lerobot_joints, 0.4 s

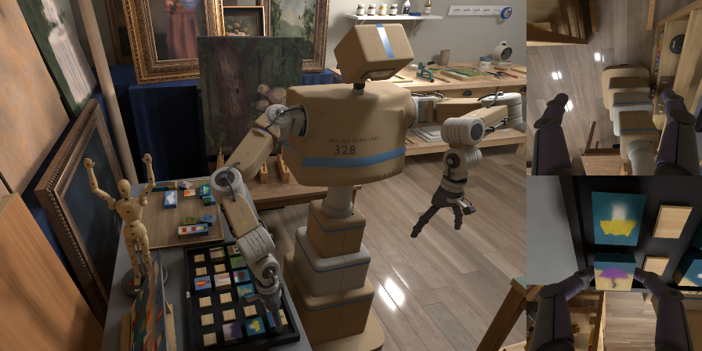R joints 60 48 -72 67 -73 -6 -77, 404 -382 788, 0 19 -98, -100 0 0, 46, tips 0 -31 146, 0 31 146. L joints 111 7 -101 88 -82 20 -100, 396 104 1023, 0 0 -100, 0 -100 0, 126, tips 0 75 146, 0 -74 147. Torso joints 534. Base. Camera 1009 -596 1648, -83 23 -50, 25 97 2
{"right_j1.pos": 59.5, "right_j2.pos": 48.0, "right_j3.pos": -72.2, "right_j4.pos": 67.4, "right_j5.pos": -73.1, "right_j6.pos": -6.0, "right_j7.pos": -76.6, "right_grip.pos": 36, "right_thumb_x.pos": 0.0, "right_thumb_y.pos": -31.5, "right_thumb_z.pos": 145.8, "right_index_x.pos": 0.0, "right_index_y.pos": 30.8, "right_index_z.pos": 146.3, "left_j1.pos": 110.5, "left_j2.pos": 7.3, "left_j3.pos": -100.7, "left_j4.pos": 88.3, "left_j5.pos": -82.4, "left_j6.pos": 19.7, "left_j7.pos": -99.5, "left_grip.pos": 100, "left_thumb_x.pos": 0.0, "left_thumb_y.pos": 74.6, "left_thumb_z.pos": 146.0, "left_index_x.pos": 0.0, "left_index_y.pos": -74.1, "left_index_z.pos": 146.5, "t1.pos": 533.8, "forward.pos": 0.0, "left.pos": 0.0, "turn_left.pos": 0.0}

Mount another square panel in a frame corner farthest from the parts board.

{"right_j1.pos": 58.6, "right_j2.pos": 47.0, "right_j3.pos": -72.7, "right_j4.pos": 65.5, "right_j5.pos": -71.5, "right_j6.pos": -6.0, "right_j7.pos": -77.8, "right_grip.pos": 25, "right_thumb_x.pos": 0.0, "right_thumb_y.pos": -23.1, "right_thumb_z.pos": 144.2, "right_index_x.pos": 0.0, "right_index_y.pos": 17.4, "right_index_z.pos": 143.9, "left_j1.pos": 110.5, "left_j2.pos": 7.3, "left_j3.pos": -100.7, "left_j4.pos": 88.3, "left_j5.pos": -82.4, "left_j6.pos": 19.7, "left_j7.pos": -99.5, "left_grip.pos": 100, "left_thumb_x.pos": 0.0, "left_thumb_y.pos": 74.6, "left_thumb_z.pos": 146.0, "left_index_x.pos": 0.0, "left_index_y.pos": -74.1, "left_index_z.pos": 146.5, "t1.pos": 533.9, "forward.pos": 0.2, "left.pos": 0.0, "turn_left.pos": 0.0}
